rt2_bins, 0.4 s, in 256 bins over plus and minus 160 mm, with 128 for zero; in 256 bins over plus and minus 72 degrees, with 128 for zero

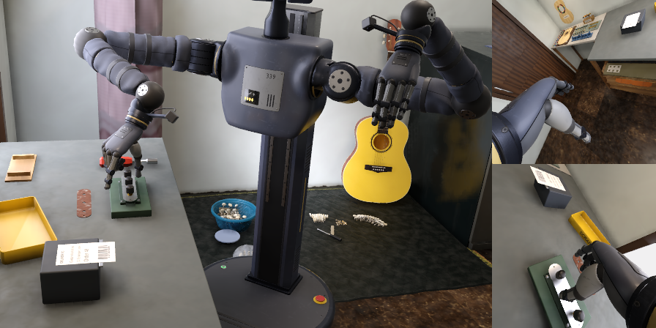R 511 -190 85, 0 0 -100, 97 -23 0, 57, tips 15 -1 124, 15 98 126, 6 44 74, -10 40 66, -21 39 59. L 374 410 346, 0 0 -100, -100 0 0, 96, tips 15 12 123, 21 -106 124, 4 -106 125, -13 -107 122, -28 -104 102. Camera 1607 669 740, -83 -39 -40, -45 89 6

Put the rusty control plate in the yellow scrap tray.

0 146 85 117 128 128 97 169 128 136 116 128 116 115 128 128 128 128 128 128 128 128 128 128 128 128 128 128 128 0 128 128 128 128 128 128 128 128 128 128 128 128 128 128 128
